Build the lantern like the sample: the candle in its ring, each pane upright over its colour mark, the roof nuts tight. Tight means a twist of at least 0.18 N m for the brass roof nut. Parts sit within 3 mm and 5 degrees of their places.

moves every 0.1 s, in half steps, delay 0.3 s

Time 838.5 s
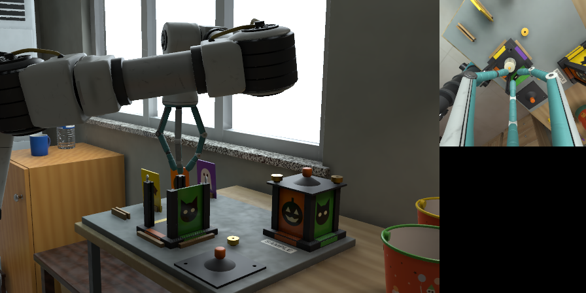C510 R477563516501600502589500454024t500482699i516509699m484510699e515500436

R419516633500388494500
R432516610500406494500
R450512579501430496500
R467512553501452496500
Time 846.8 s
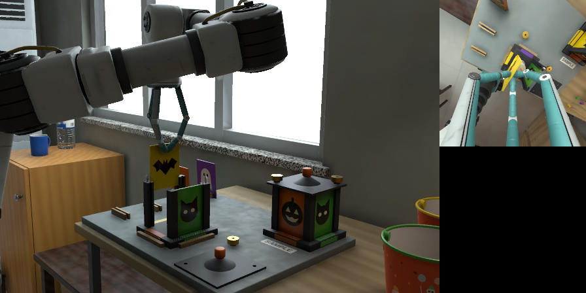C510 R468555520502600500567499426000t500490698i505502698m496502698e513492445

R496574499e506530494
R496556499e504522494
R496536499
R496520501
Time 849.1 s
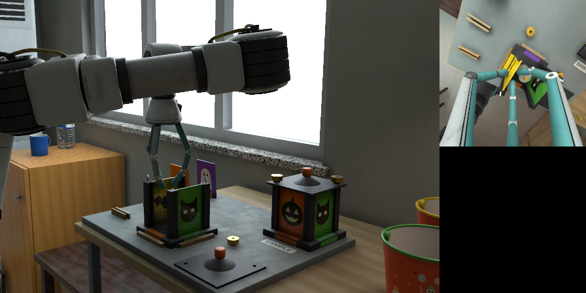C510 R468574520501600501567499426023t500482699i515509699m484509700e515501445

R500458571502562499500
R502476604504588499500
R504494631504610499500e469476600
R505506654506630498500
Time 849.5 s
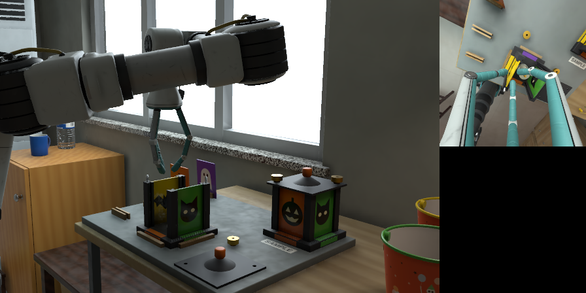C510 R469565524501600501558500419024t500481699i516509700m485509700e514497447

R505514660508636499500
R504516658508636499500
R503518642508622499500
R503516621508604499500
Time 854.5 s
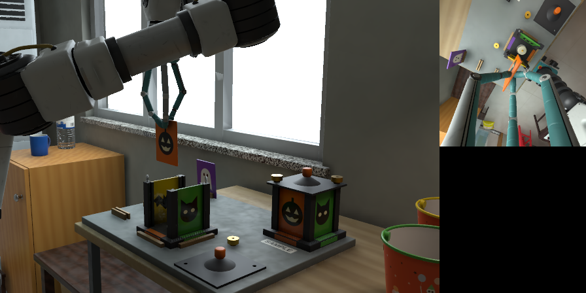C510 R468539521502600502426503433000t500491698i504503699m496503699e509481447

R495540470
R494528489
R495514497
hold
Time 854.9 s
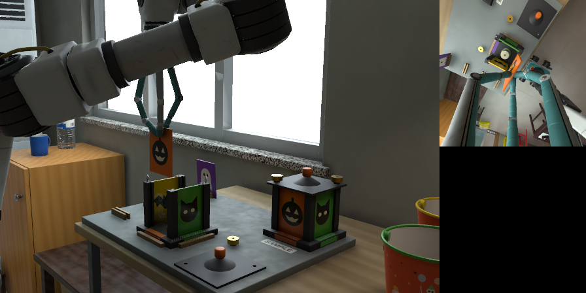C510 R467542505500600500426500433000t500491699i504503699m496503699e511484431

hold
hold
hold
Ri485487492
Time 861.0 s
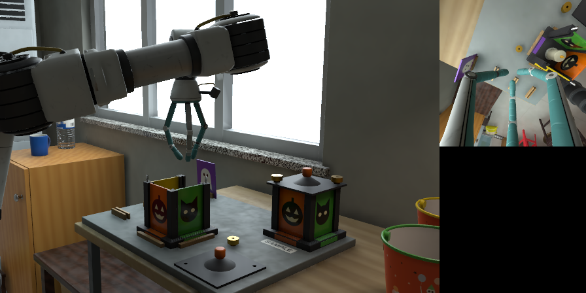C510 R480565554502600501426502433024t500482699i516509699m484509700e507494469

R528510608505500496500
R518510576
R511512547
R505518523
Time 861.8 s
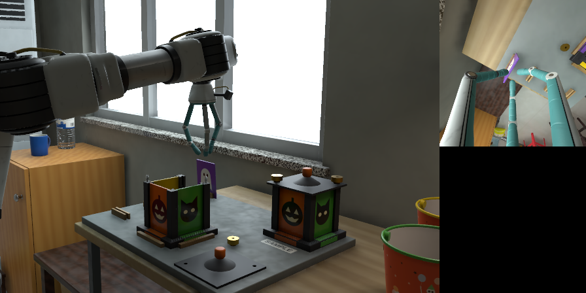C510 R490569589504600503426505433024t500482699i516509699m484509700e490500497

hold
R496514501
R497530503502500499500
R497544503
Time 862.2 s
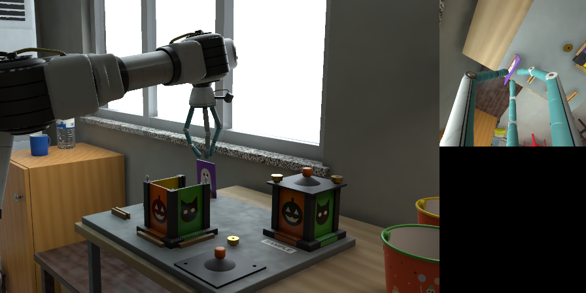C510 R490571590505600504426506433024t500482699i516509699m484509700e490500497

R499546503
R498532501
R498516501
hold
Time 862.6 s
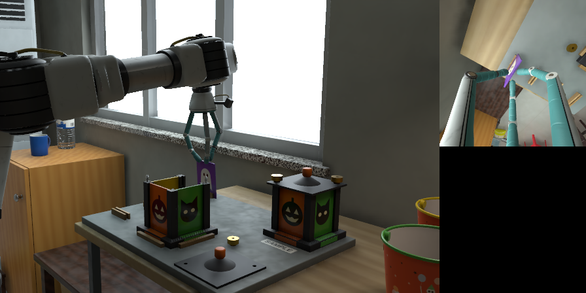C510 R490576590505600505426507433024t500482699i516509699m484509700e491502497

R497500499499500498500
hold
R496498499
Rt500502501i499499501m503499500
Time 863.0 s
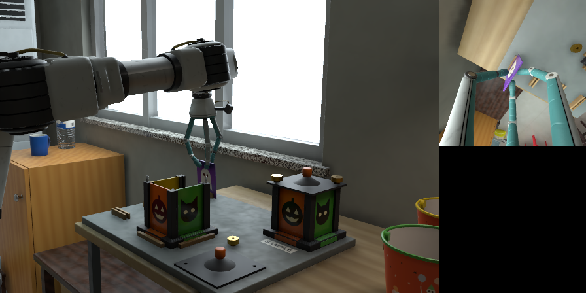C510 R490579591505600505426507433024t500482699i516509699m484509700e491504497

Rt500504501i497498501m505497500
Rt500504500i496498500
Rt500506500i495497500m505497500
Rt500506500i495497500m505497500
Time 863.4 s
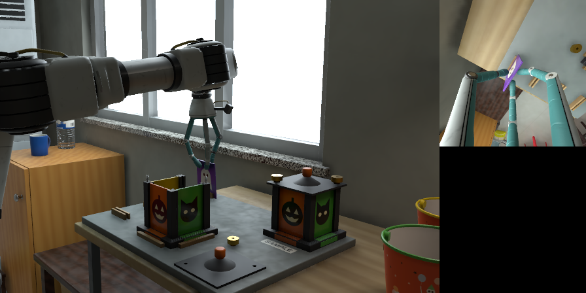C510 R490579591505600505426507433021t500483700i515509700m485508700e491504498

Rt500505500i495497500m505497500
Rt500506500i495497500m505497500
Rt500501499i495497499m501500499
Ri494496499
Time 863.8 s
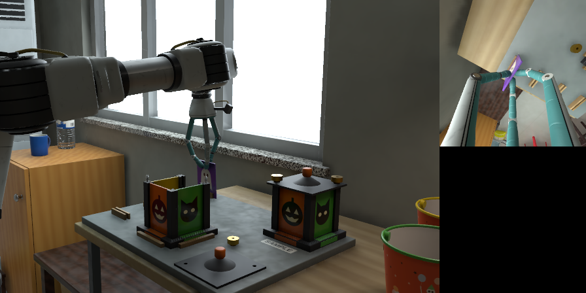C510 R490579591505600505426507433008t500490700i509505700m491505700e491504498

Rt500506497i495496497m507495497
Rt500514496i490493495m514491495
Rt500519494i484490492m519488492
R497496499t500518493i482488491m518488491
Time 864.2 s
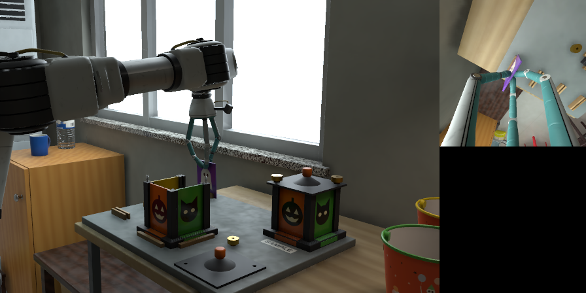C510 R490579591505600505426507433004t500490700i505504700m493505699e491504498

R497486499i483487491m517487491
R496474499t500516494m517486491
R495466497500498500500
R494466496500496500500
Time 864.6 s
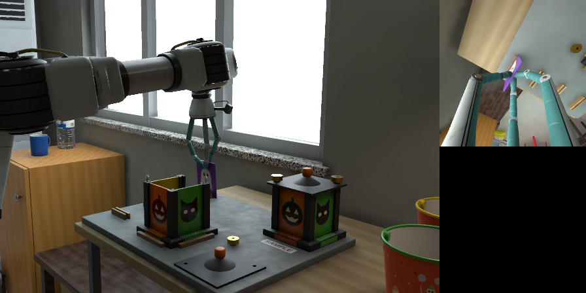C510 R490579590505600505426507433000t500493699i505505699m496505699e491504498

R495468485500484500500
R496468474497466499500
R496464455496442499500
R493458437495420497500i484486492m517485491
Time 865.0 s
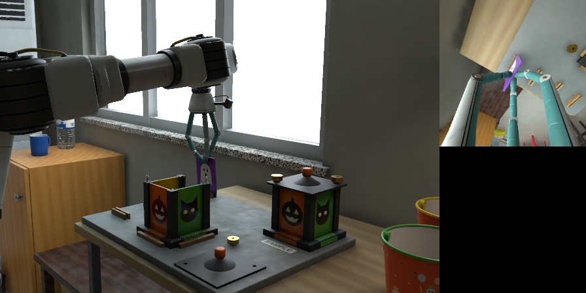C510 R490575590505600505427507432000t500493699i505504699m496504699e491502497

R491450419493396498500
R490442404492378496500e548470421
R491440394492366496500e550472413
R490438390491360497500e545470410
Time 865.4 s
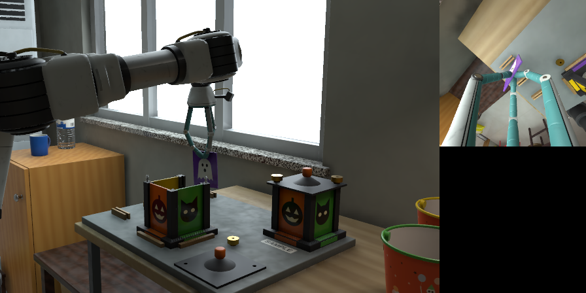C510 R490570585505600504446506416000t500493699i505504699m496504699e495500492

R490438390491356499500
R490436390491356499500i485486492m516485491
R490436390492356501500
R489436388492356501500
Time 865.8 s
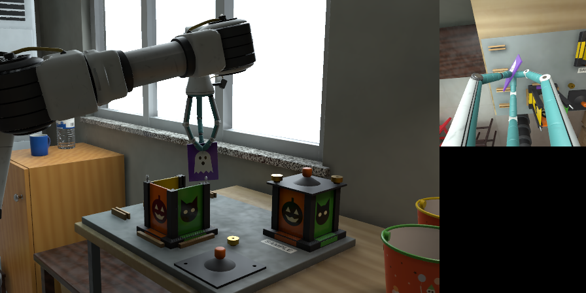C510 R489561569504600504512504401000t500492700i505504699m496504699e503495478

R489436388494354500500
R490438390494354500500
R490440392494356500500e520496418
R489444394494360500500i485486492m515484491e514484414
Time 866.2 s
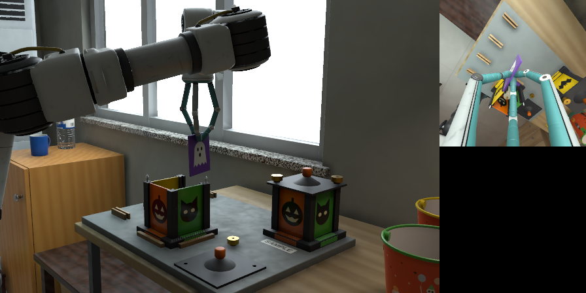C510 R487550549502600503584500446000t500492700i505503699m496504699e508492464

R490456402496372499500e509480417
R491472413496386501500e509492424
R491496433496412501500e508504441
R494518454496438501500e508516460
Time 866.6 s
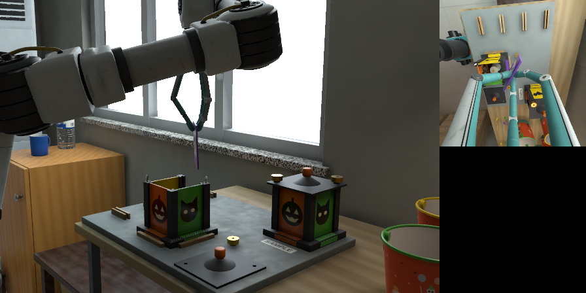C510 R486542534501600502599499511000t500492700i505503699m496504699e512491451

R494532475498464501500e509524474
R496534489498482501500i486486492
R494524496
hold
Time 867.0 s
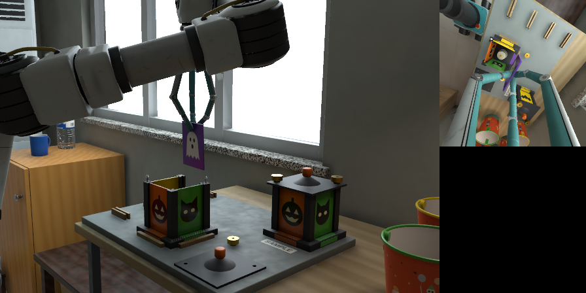C510 R485541521500600500578499563000t500492700i505503699m496503699e513490441

R498504501
hold
hold
hold
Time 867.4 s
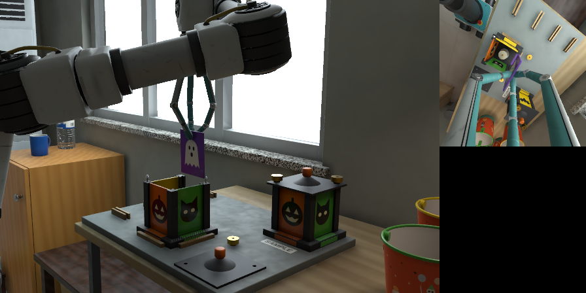C510 R485545520500600500574500567000t500492700i505503699m496503699e514493439

Ri487486493m514484491
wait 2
R496498501499504503500
R498498501497506503500
R498500501
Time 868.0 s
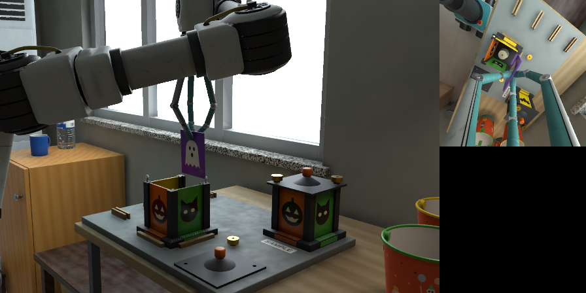C510 R485545520500600500575500567000t500492700i505503699m496503699e514493439

R497504499
R496506499
R496508499
R496510501i488486493m513483492
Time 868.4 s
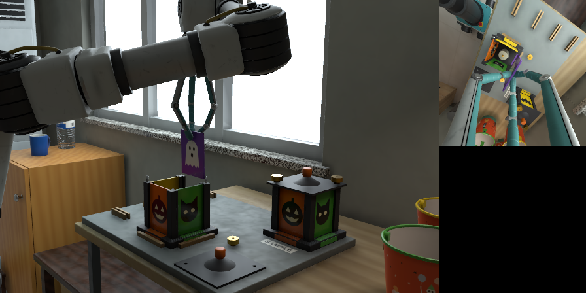C510 R485545520499600499576502565000t500492700i505503699m496503699e514493440

R498512501
R497514499
R497514499
R496510499
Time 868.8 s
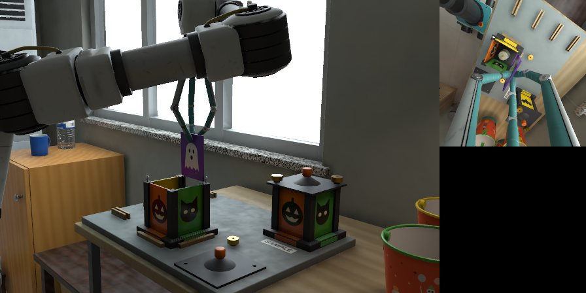C510 R485547520498600498576502565000t500491700i505503699m496503699e514494440

R496506501
hold
hold
hold
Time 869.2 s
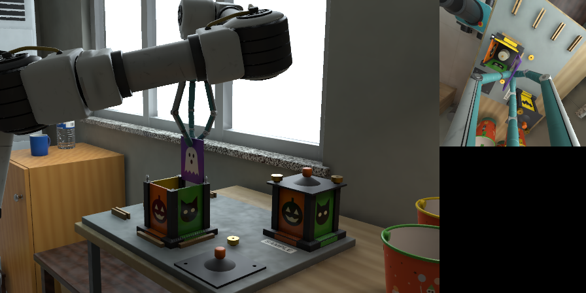C510 R485550520499600498576502565000t500491700i505502699m496502699e514495439

R496508499
R496522499
R498548501
R498570501
R498586501e508540491
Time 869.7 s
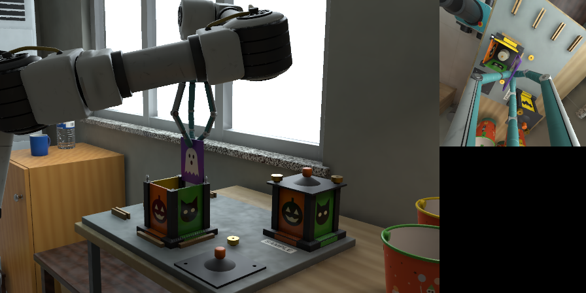C510 R485550520499600498576502565000t500491700i505502699m496502699e514495440

R498590501e507538489
R497586499
R496574499
R496556499
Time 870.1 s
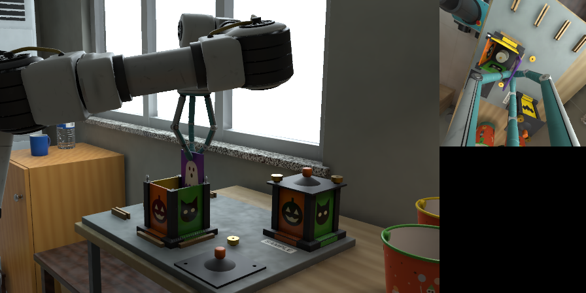C510 R485560520498600498576502565000t500491700i505502699m496502699e515500439

R496536501
R498520501
hold
hold
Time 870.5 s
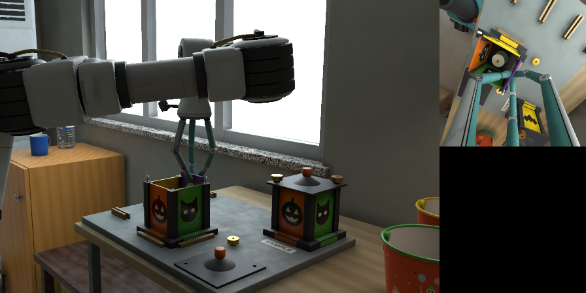C510 R485572520498600498576502565000t500491700i505502699m496502699e516505439

hold
Rt500513495i491489495m510489494
Rt500505498i497496498m503496498
Rt500499500i501500500m499500500
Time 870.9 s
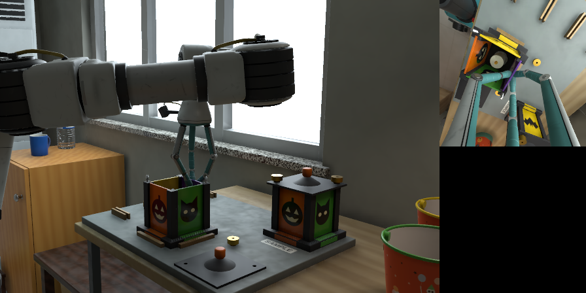C510 R485575521498600498576502565002t500490700i506503699m495503699e516506438

Rt500499500i501501500m499501500
Rt500499500i502501500m498501500
Rt500498500i502501500m498501500
Rt500495500i506503500m494503500
Rt500490499i510506500m489506500
Rt500487499i513508500m486508500
Ri511506500m488506500
Ri506504500
hold
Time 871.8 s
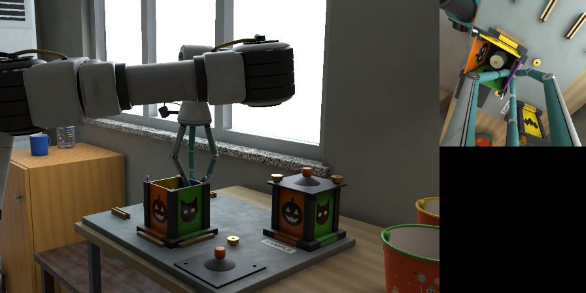C510 R485575521499600498576502565012t500485700i510506699m491506699e516506438

R496496499
R496484499
R497468499
R499442496
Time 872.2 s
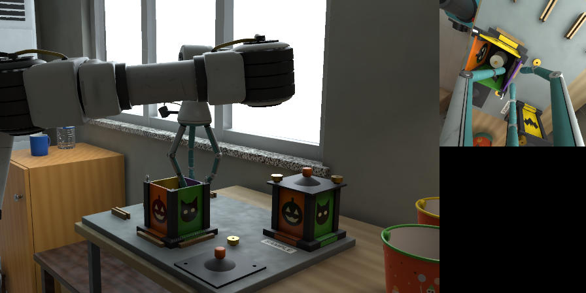C510 R485575521499600498576502565040t500473699i522513699m477513699e516506438

R501422491500498500500
R505422471500494500500
R513440443500490500500e498480435
R525478408500484500500
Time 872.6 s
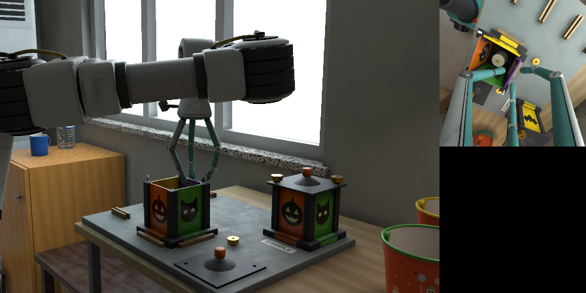C510 R485570520499600498576502565040t500473699i523513699m477513699e516505438

R534512378500478500500
R539546359502474499500
R542568350502472499500
R541580346501472497500
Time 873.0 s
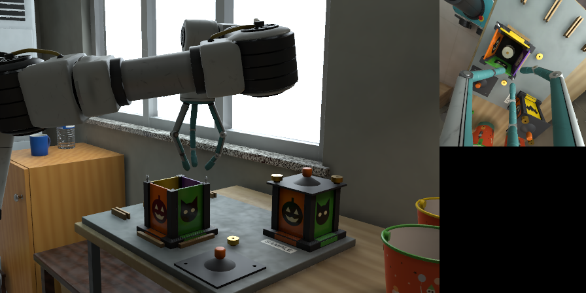C510 R488562511499600499572502569040t500473699i523513699m477513699e516501431

R540582349499472498500
R536578363499474498500
R530568383499478498500
R523554413499484498500
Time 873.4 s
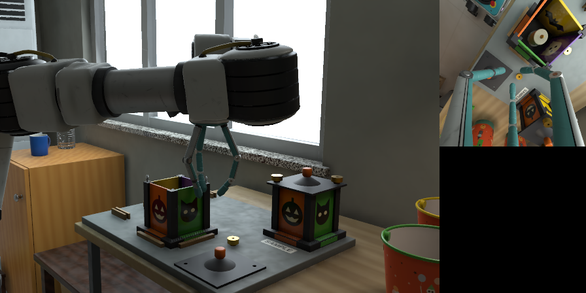C510 R495573487499600500561500579040t500473699i523513699m477513699e512509404

R515540441499488498500
R506532467
R501528485
R498518494
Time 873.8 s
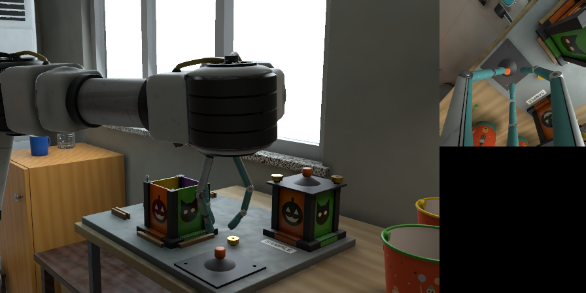C510 R500583470500600501551500586040t500473699i523513699m477513699e502514382

hold
hold
hold
hold
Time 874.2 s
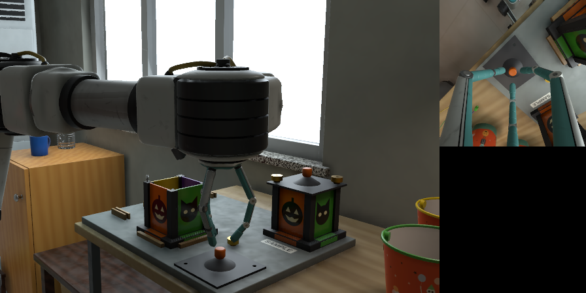C510 R501588466500600500549500587040t500473699i523513699m477513699e500516378

R498512501
R498526501
R497538499
R497538499
R497528499
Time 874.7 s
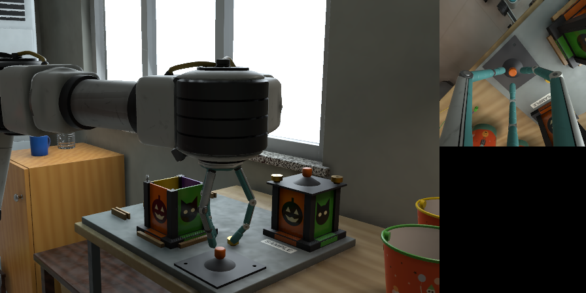C510 R501589466500600500550500587040t500473699i523513699m477513699e499516378

hold
hold
R498500501
hold
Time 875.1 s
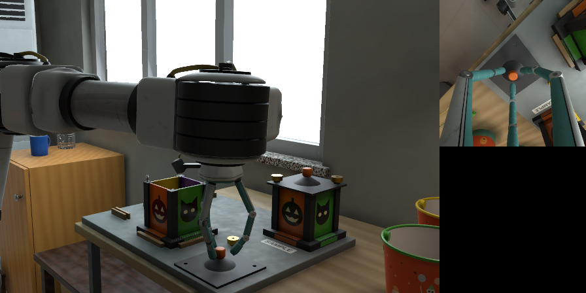C510 R501594466500600500550500587040t500473699i523513699m477513699e499517378

hold
Rt500504500i496497500m504498500
hold
Rt500504500i496497500m504498500
Rt500504500i496498500m504498500
Rt500504500i496498500m504498500
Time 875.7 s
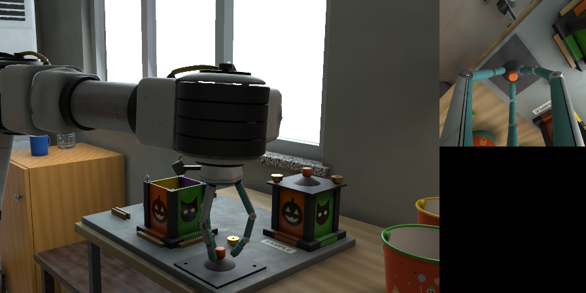C510 R501595466500600500550500587040t500473699i522513699m477513699e499517378

Rt500504500i496498500m504498500
Rt500504500i496498500m504498500
Rt500504500i496498500m504498500
Rt500504500i495497500m504498500
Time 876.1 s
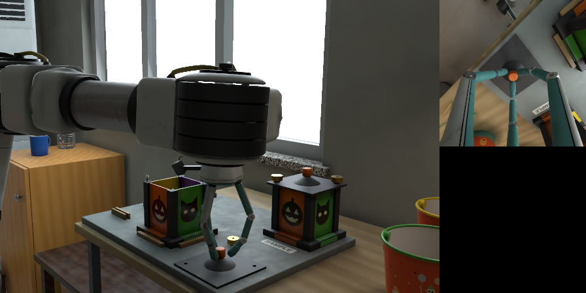C510 R501595466500600500550500587026t500480699i516509699m483510699e499517378

Rt500503499i494497498m505497498
Rt500513495i482489492m518490493
Rt500523490i470483484m529483485
R496492501t500526489i467481482m533481483
R496480501m533481483
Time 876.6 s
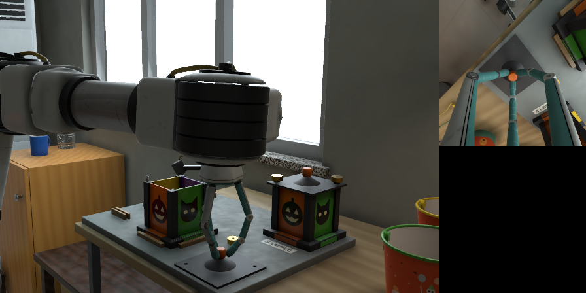C510 R501595466500600500550500587019t500484699i513508700m486508700e499517378

R496456501t500524490i468481483
R495428504t500523491
R490396509
R484368522e516472524
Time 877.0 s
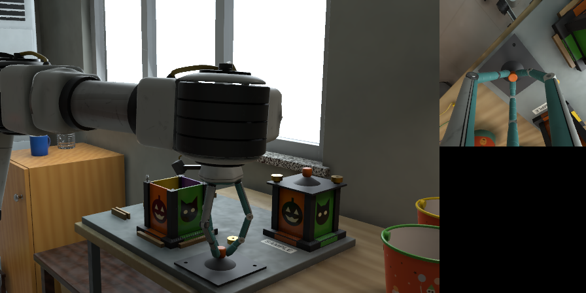C510 R501595466500600500550500587015t500487698i511507699m487508699e499517378

R473354540e530462547
R461352563
R448366586
R434388607
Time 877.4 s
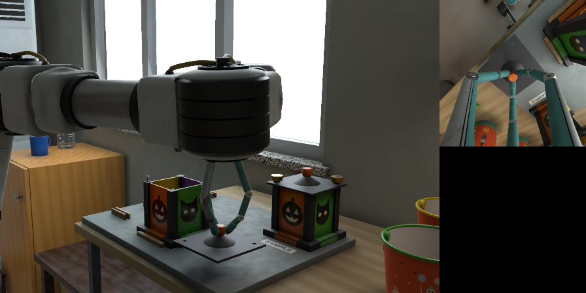C510 R501581468500600501550499587015t500487698i512507699m487508699e500515379

R423412621e551444647
R418434629e541446653
R422458624e529454644
R431484606e521470624
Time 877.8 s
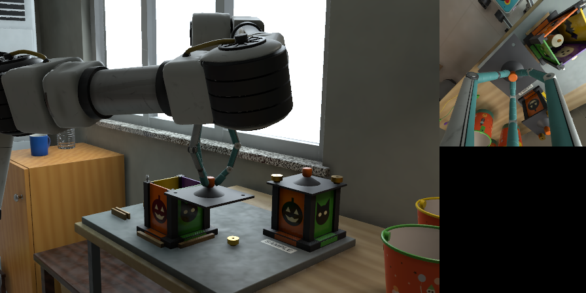C510 R494560479500600500550500587015t500487698i512507699m487508699e508507395

R450504579e510484585
R467518546
R482520523i467482483m533481482
R492514507
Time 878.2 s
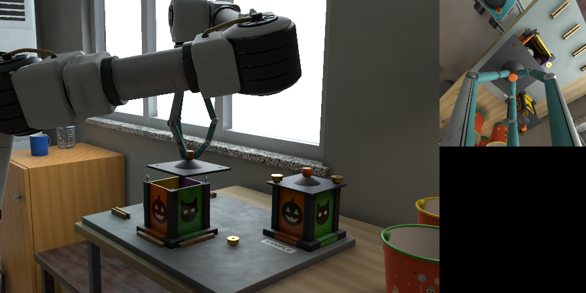C510 R482552499500600500550500587015t500487698i512507699m487508699e514499419

hold
hold
hold
hold
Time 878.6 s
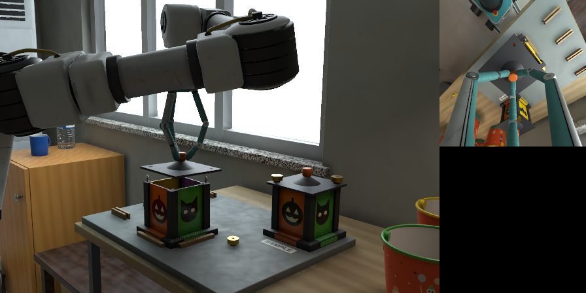C510 R479555505500600500550500587015t500487698i511507699m487508699e515498426

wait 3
R490502516502500499500
R484506528504502499500
R477514539
R477518539505504496500
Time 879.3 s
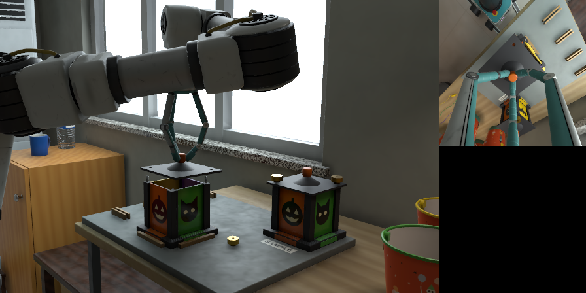C510 R479555505500600500550500587015t500487698i511507699m487508699e515498426

R482518529
R488514516
R494510506
R496508501
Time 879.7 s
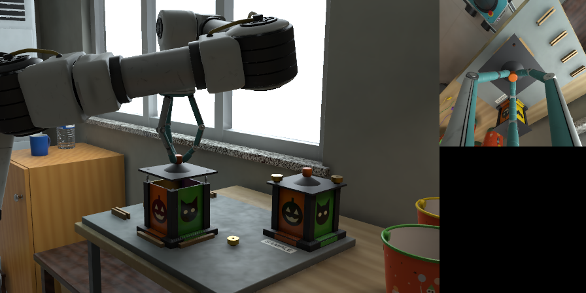C510 R476558511501600502551497586015t500487698i511507699m487508699e515498431

R497506499
R497508499
R497510499
R496514501
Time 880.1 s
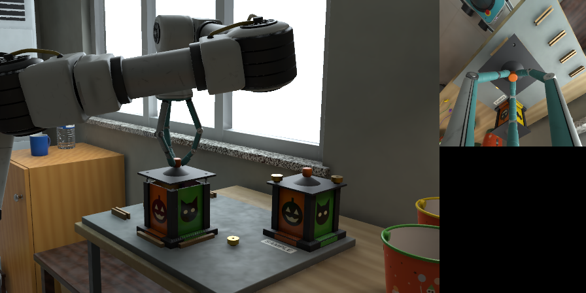C510 R475560512502600503551496586015t500487698i511507699m487508699e515499433

R496516501
R496518501
hold
R497506499
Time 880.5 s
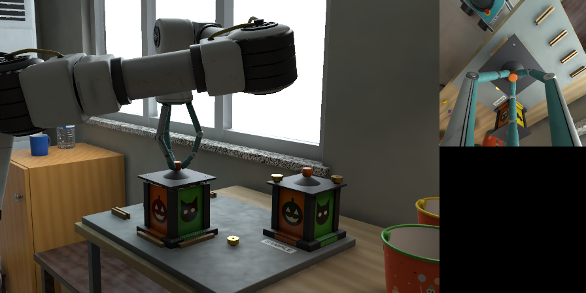C510 R476562512502600503551496586015t500487698i511507699m487508699e515500433

Rt500522492i466483483m534481482
hold
hold
hold
hold
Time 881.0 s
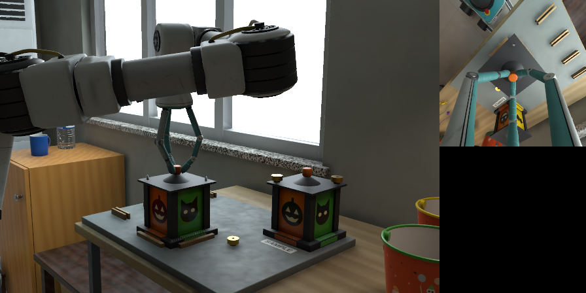C510 R475564512502600503551496586015t500487698i511507699m487508699e516501433

hold
Rt500511497i482491493m518490493
Rt500501500i500500501m500500501
Rt500499500i501500500m499500500
Rt500499500i501501500m499501500
Rt500498499i501501499m499501499
Rt500498499i502501499m498501499
Rt500490501i509505500m492504500
Rt500490501i509505500
Rt500492501
